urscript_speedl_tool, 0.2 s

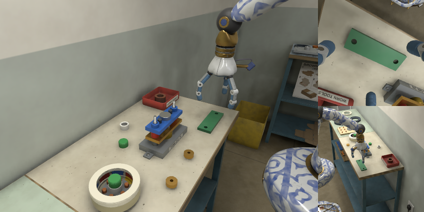R 209 333 688, 0 100 1, -56 1 -83, 110, tips 0 -64 147, 55 31 146, -54 31 147. Base. Camera 431, 0 47 88, 100 0 0

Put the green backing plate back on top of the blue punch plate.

speedl(in_tool([0.006, -0.014, 0.023, -0.03, 0.01, -0.14]), a=5)
rq_move(56)
set_thumb([0.000, 0.000, 0.000])
set_index([0.000, 0.000, 0.000])
set_middle([0.000, 0.000, 0.000])
set_base([0.000, 0.000, 0.00])
